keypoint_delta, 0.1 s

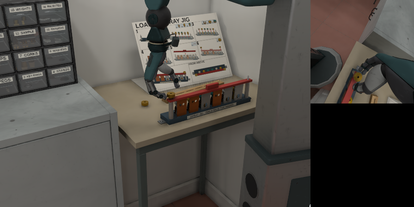R 37 429 1033, 57 81 14, -79 59 -16, 38, tips 15 20 125, 24 73 125, 7 73 125. Base. Camera 551, -1 42 91, 100 2 0

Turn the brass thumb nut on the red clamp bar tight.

R508501499504494510500502502t500499500 B500500500
